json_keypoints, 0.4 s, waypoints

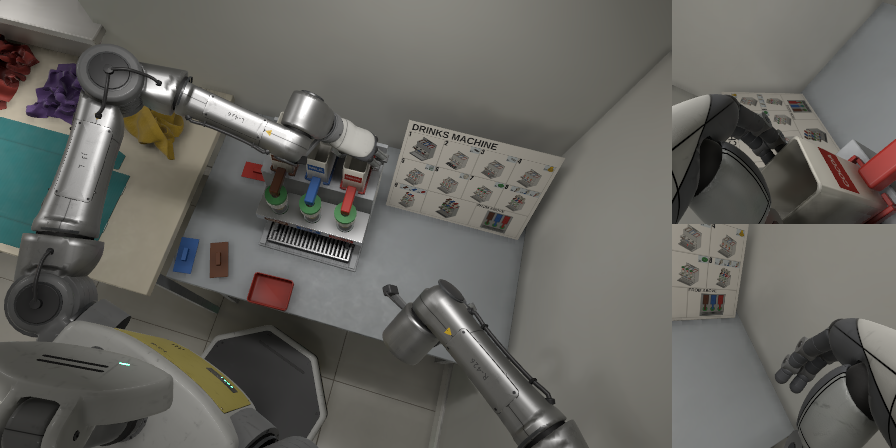R 475 -331 342, 0 0 -100, 82 -57 0, 66, tips 12 9 134, 26 92 136, 7 92 135, -11 43 71. L 696 15 344, 24 8 -97, -31 95 0, 70, tips 12 -8 134, 26 -94 136, 7 -94 136, -11 -44 66. Base. Camera 259 -214 1271, 27 18 -94, 55 -83 0
{"right": {"points": [474.9, -331.0, 461.8, 439.5, -306.2, 341.9, 510.1, -355.8, 341.8], "thumb": [11.8, 9.4, 134.1], "index": [26.2, 91.6, 135.5], "middle": [7.0, 92.2, 135.5], "ring": [-10.6, 43.4, 71.1]}, "left": {"points": [667.1, 5.8, 459.8, 682.2, 58.4, 343.9, 710.0, -27.4, 343.7], "thumb": [11.6, -7.8, 133.6], "index": [25.8, -94.3, 135.6], "middle": [7.2, -94.1, 135.5], "ring": [-10.9, -43.9, 65.9]}, "base": [0.0, 0.0, 0.000]}

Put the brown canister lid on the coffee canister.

{"right": {"points": [474.9, -331.1, 461.8, 439.4, -306.3, 341.8, 510.1, -356.0, 341.7], "thumb": [11.6, 8.9, 134.1], "index": [26.1, 91.4, 135.6], "middle": [6.9, 92.0, 135.5], "ring": [-10.6, 43.3, 71.1]}, "left": {"points": [667.1, 5.1, 469.1, 682.6, 56.6, 353.1, 709.6, -27.0, 352.9], "thumb": [11.9, -8.7, 133.7], "index": [25.8, -92.6, 135.6], "middle": [7.1, -93.4, 135.5], "ring": [-10.9, -43.9, 70.9]}}
